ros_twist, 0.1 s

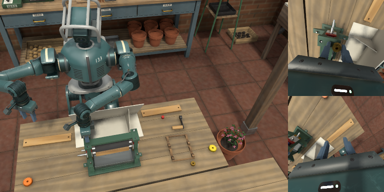R 375 -330 315, 0 0 -100, -52 -86 0, 46. L 502 -63 243, -1 -1 -100, -100 0 1, 34. Base. Camera 1301 -16 1372, -66 20 -73, 24 97 5

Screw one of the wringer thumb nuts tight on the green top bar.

right_twist: {linear: {x: 0.000, y: 0.000, z: 0.000}, angular: {x: 0.00, y: 0.00, z: 0.00}}
right_gripper: {position: 0.046}
left_twist: {linear: {x: 0.000, y: 0.000, z: 0.000}, angular: {x: 0.00, y: 0.00, z: -0.99}}
left_gripper: {position: 0.034}
cmd_vel: {linear: {x: 0.000, y: 0.000}, angular: {z: 0.00}}
